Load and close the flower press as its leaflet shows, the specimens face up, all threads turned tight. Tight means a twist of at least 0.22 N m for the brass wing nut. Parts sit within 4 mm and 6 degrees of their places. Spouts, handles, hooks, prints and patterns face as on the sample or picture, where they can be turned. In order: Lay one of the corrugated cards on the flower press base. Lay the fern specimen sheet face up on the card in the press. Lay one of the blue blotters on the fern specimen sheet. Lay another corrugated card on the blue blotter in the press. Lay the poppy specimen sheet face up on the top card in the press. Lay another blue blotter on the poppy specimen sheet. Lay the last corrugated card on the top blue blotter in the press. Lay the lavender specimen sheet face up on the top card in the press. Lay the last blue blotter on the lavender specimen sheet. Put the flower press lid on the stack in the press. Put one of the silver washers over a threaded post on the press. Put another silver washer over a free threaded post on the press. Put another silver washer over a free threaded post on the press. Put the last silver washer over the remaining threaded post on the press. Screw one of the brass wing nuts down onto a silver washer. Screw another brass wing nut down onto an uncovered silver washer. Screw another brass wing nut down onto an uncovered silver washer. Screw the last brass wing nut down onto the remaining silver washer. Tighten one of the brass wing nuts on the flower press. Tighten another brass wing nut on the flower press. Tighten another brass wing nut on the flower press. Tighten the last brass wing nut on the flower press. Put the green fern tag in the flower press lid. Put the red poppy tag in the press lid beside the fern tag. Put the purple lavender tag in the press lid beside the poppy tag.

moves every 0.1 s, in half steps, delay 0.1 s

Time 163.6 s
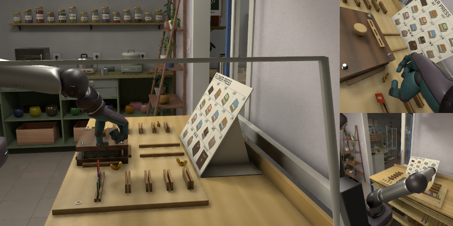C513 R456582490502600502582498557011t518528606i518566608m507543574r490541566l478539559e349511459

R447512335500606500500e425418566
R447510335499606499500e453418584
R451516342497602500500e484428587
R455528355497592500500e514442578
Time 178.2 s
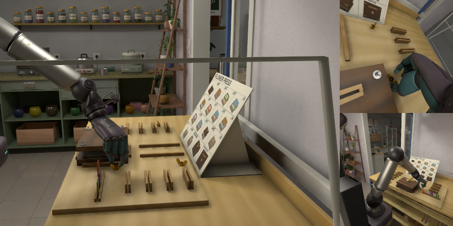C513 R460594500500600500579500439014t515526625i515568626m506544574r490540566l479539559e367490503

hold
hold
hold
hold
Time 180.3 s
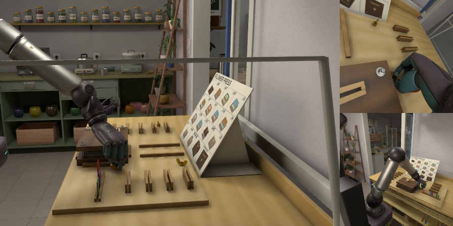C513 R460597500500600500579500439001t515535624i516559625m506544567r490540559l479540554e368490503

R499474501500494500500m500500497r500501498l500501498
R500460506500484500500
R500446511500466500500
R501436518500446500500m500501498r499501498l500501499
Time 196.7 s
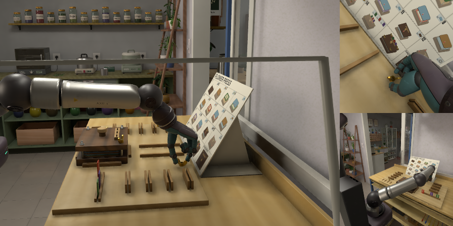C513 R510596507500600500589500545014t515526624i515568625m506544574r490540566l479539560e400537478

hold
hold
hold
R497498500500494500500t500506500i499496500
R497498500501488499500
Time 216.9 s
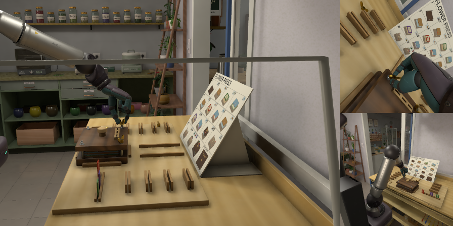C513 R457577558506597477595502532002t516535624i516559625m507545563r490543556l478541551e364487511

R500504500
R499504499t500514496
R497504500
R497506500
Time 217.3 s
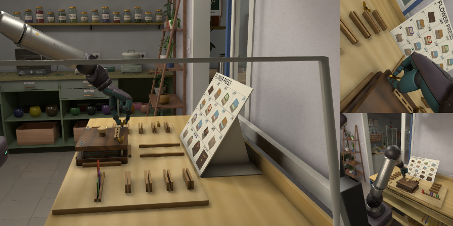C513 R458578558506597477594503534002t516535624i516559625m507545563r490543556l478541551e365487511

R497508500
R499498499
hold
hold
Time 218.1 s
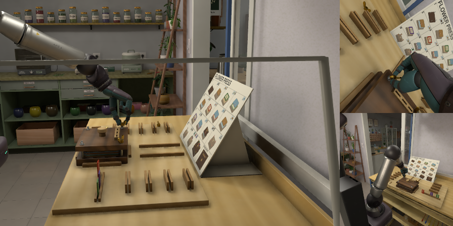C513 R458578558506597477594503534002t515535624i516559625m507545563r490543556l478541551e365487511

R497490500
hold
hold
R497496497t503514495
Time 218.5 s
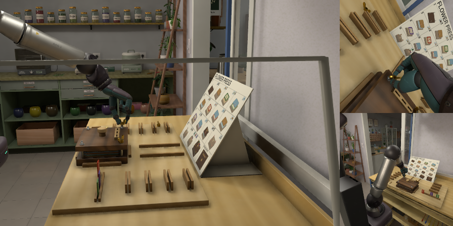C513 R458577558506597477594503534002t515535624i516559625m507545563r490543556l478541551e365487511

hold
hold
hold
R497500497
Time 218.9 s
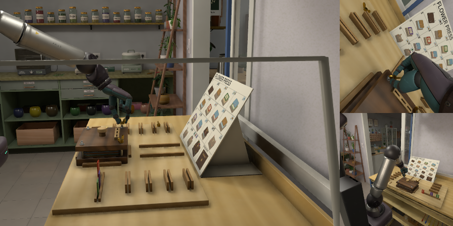C513 R458577558506597477594503534002t516535624i516559625m507545563r490543556l478541551e365487511

R494504497
R494506497
R496506498
hold
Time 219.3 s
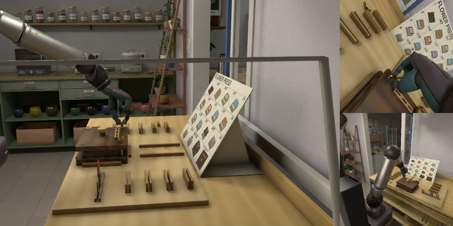C513 R457577558506597477594503534002t516535624i516559625m507545563r490543556l478541551e365487511

R499504499
R497506497
R497510497
R499498499
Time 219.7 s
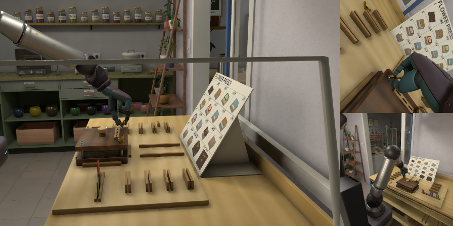C513 R457578558506597477594502534002t516535624i516559625m507545563r490543556l478541551e365487511

hold
hold
hold
hold
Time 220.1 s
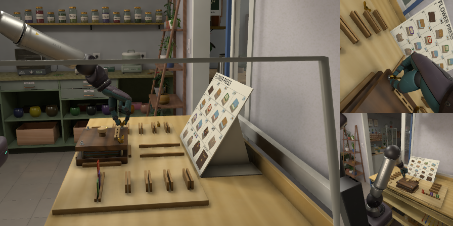C513 R457578558506597477594503534002t516535624i516559625m507545563r490543556l478541551e365487511

hold
R496494498
R496490498
hold
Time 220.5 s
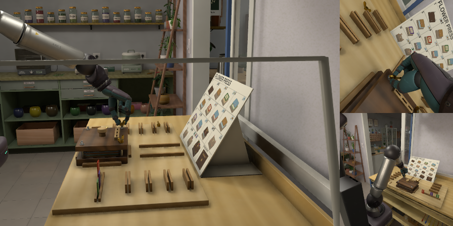C513 R457577558505597477594503534002t516535624i516559625m507545563r490543556l478541551e364487511

R499492499
Rt500514496
hold
hold
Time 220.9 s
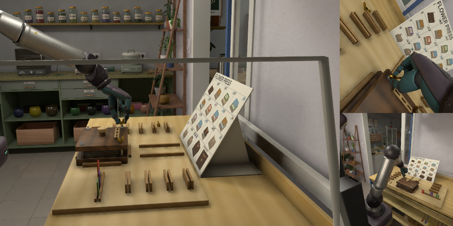C513 R457577558506597477594503534002t515535624i516559625m507545563r490543556l478541551e364487511

hold
R499500499508502503500
R500502497521504508500
R502504496525504509500
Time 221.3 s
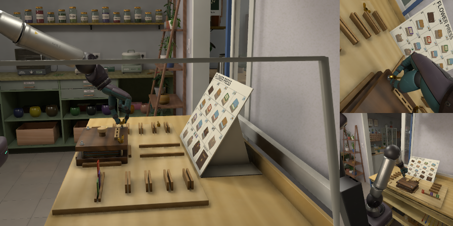C513 R457577558504598481594503533002t515535624i516559625m507545563r490543556l478541551e364487510

R502506496520502506500
R499506499
hold
R497506500
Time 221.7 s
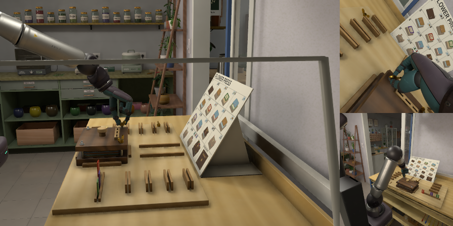C513 R457578558501599489595503533002t515535624i516559625m507545563r490543556l478541551e365488507

R499508499
R499510499t502514495i502488496
R499508499
R497506497
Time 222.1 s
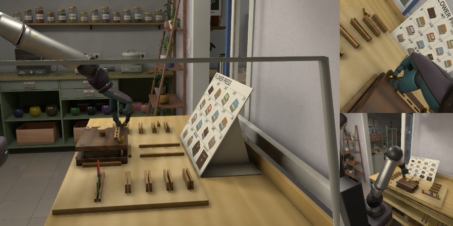C513 R457579558501599489595503532002t515535624i516559625m507545563r490543556l478541551e366488507

R499498499
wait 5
R497496497t502511497i502491497
R497494497501500501500t501504499i501497499
R496488496508502512500t500499500i500501500
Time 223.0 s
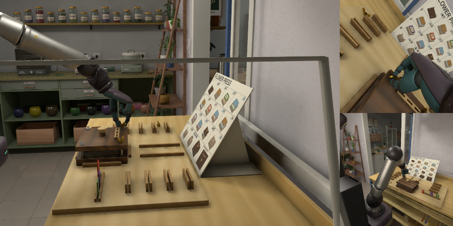C513 R457579558501599489595503533002t515535624i516560625m507545563r490543556l478541551e366488507

R494482494514502523500t499497500i499503500
R496478493511502531500t499495500i499504500
R495480491502500534500t500483500i499516500m500499505r500498503l500500503
R493484481496500531500t500482500i499518500m500499504r500497504l500499503
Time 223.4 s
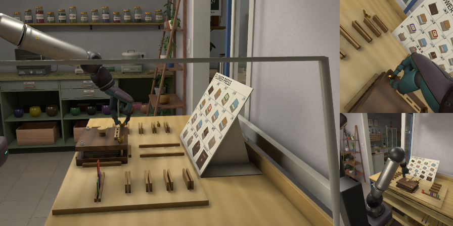C513 R457577557489599494594513532009t515531624i515565625m507545563r490543556l478541551e370491502

R489488471495500527500i500512500m500499508r500498506l501498506
R481492463495500518500m500499507l500499503
R470494463l500500503
R458496474m500500503r500500502l500500502
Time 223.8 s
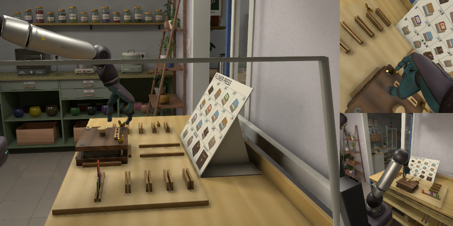C513 R454575553475596491591527531032t515515624i515581625m507543572r490540562l478540556e371492500

R452498488i499497500r500500502
R452500505r500500502
R459500520i500494500r500500502l501500501
R471500536i501494500e494494511
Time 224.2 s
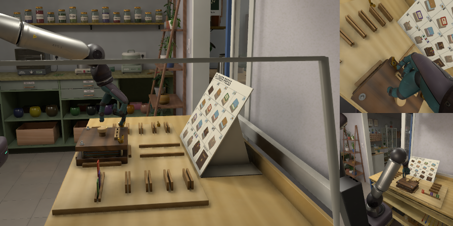C513 R448575551474596491591527531034t515514624i514583625m507543574r490540565l478540558e364489500

R486500544i501494500
R505500545i502495500l500499501
R522500540
R536500526i501501500
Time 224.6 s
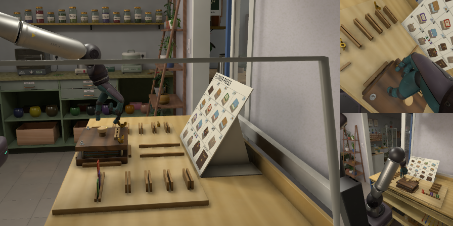C513 R446575558474596491591528531029t515514624i515574625m507543574r490540566l479539560e367490502

R541500511i500504500
R543500493i500506500
R539500477i500508500
R526500464i499509500
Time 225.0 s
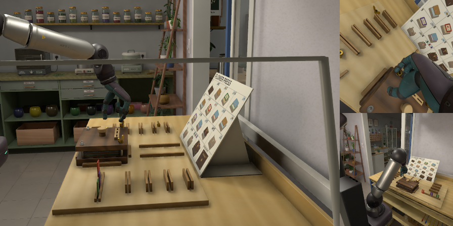C513 R452575560474596491591528531029t515514624i516573625m507543574r490540566l478539560e373493502

R512500455i499509501
R493498452i499507501
R477500456
R463500467i499501500e464486485
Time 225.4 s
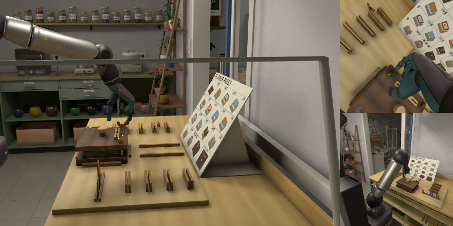C513 R454575554474596491591528531034t515514624i516584626m507543574r490540566l478539560e371493500

R454500483i498498500
R453500503i499496500
R457500519i499493500
R468500533i500492499
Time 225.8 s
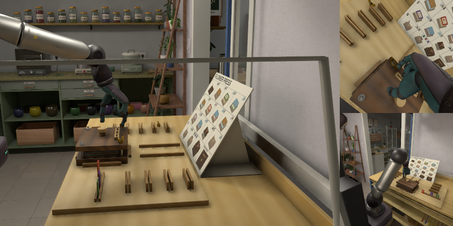C513 R448575551474596491591527531036t515514624i514587626m507543574r490540566l478539560e365490499

R482498542i501491499
R499498545i502492500
R516498543i502494500
R530500532i502498500
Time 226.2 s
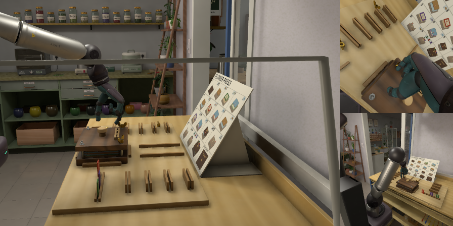C513 R446575557474596491591528531030t515514624i514576625m507543574r490540566l478539560e367490502

R541500517
R542500498i501505501
R540500481i500507501
R531500465i500508501
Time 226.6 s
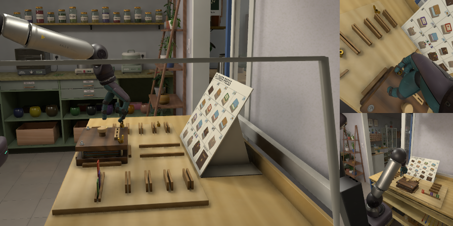C513 R452575560474596491591528531028t515514624i516572624m507543574r490540566l478539560e373493503

R517502457i499509501
R498500452i499509501e488502476
R481500454i498507500
R464498465
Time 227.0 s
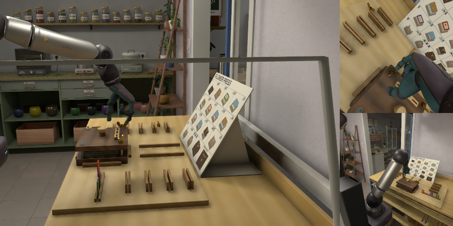C513 R455575554474596491591528532033t515514624i516583626m507543574r490540566l478539560e372493499

R455500479i498499500
R453500498i499496500
R456500515i499494500
R467500529i500492500
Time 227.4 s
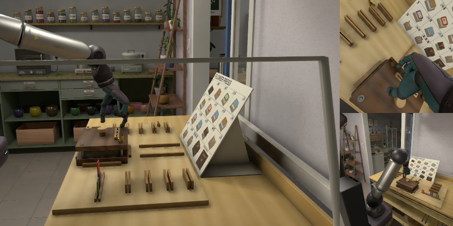C513 R448575551474596491591527531036t515514624i514587625m507543574r490540566l478539560e366490499

R481498538i501490500
R489498532i502491500
Ri503493500
Ri502496500
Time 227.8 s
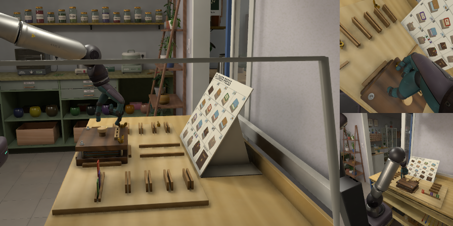C513 R445575556474596491591528531031t515514624i514577625m507543574r490540566l478539560e365489502

R498500504
Ri501501500
Ri501502501
Ri500504501
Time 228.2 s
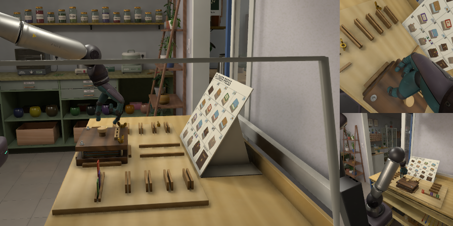C513 R445575557474596491591528531029t515514624i516574625m507543574r490540566l478539560e366489502

R500500503i500505501
R507500513i500506500
R516500523i500506500
R528500523i499507500
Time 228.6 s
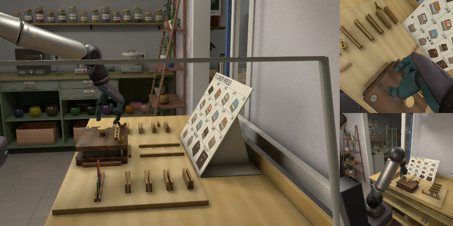C513 R446575558474596491591528531030t515514624i516575626m507543574r490540566l478539560e367490502

R538500516i499507500
R541500500i499507500
R540500484i500507500
R530500468
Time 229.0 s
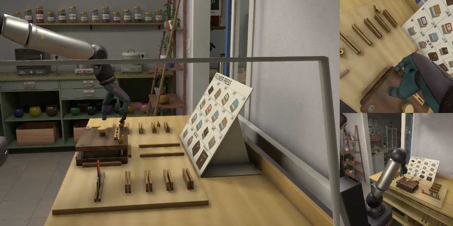C513 R452575560474596491591528531032t515514624i515579626m507543574r490540566l478539560e373493503

R518500458e506510478
R500498453
R484498454
R467500465i498500499
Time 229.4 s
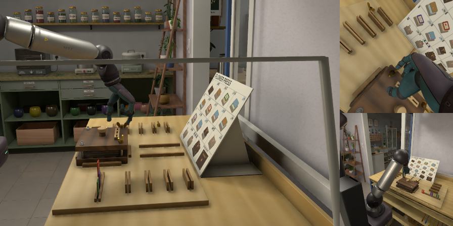C513 R455575554474596491591528531034t515514624i516584626m507543574r490540566l478539560e372493499

R458500479i498497499
R455500496i498495500
R456500512i499493500
R463500527i500492500
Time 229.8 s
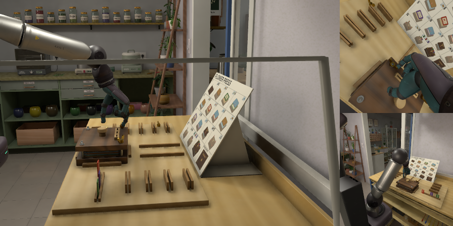C513 R449576551474596491591527531035t515514624i513586625m507543574r490540566l478539560e366490499

R474500539i502491500
R492498546i502492500
R507500545i502494500
R526500536i502497500
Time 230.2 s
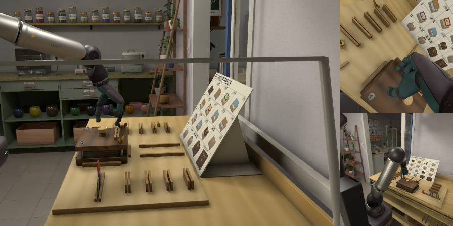C513 R445576556474596491591528531030t515514624i514576625m507543574r490540566l478539560e366489502

R538500522i502501501
R544500505i501504501
R541500488i500507501e536524488
R533500471i499509501
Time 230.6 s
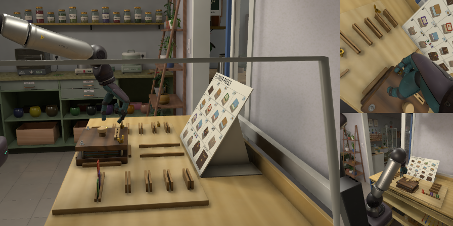C513 R451576560474596491591528531028t515514624i516572625m507543574r490540566l478539560e373493503

R522500459i499510501
R505500453i499509500
R488500453i499507500
R471498464
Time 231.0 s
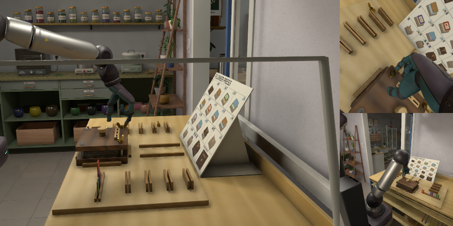C513 R455576555474596491591528532033t515514624i516582626m507543574r490540566l478539560e373494500

R461498476i498500500
R468498487i498497500
R479498492i499493500
R487484495i500491500
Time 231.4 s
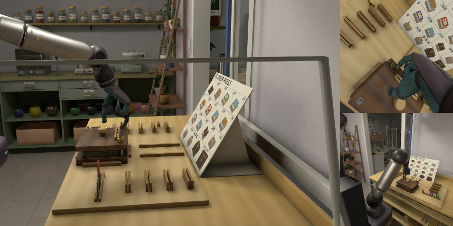C513 R450576551474596491591527531037t515514624i514588625m507543574r490540566l478539560e368491499

R492470497i500489499
R493470498i500488499
R494480500i501488499
Ri501495500
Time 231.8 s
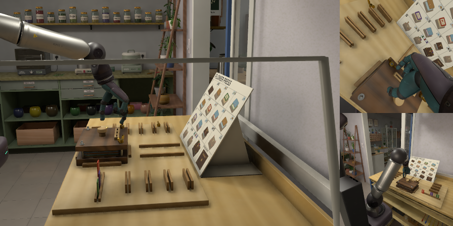C513 R450572551474596491591527531031t515514624i514578625m507543574r490540566l478539560e366490499

Ri501502501
hold
hold
R493498513500510497500t500511500i500488500
